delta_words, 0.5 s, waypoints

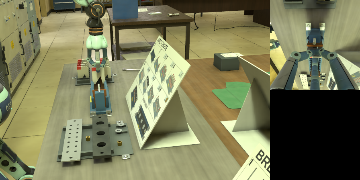R -175 411 1294, -2 100 -5, 92 0 -38, 0, tips 0 -7 145, 5 2 145, -10 6 146. Base. Camera 530, -1 37 93, 100 3 0

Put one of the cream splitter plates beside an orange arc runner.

R down 16 cw 1 open 5t500496500i503502500m498501500 B500500500
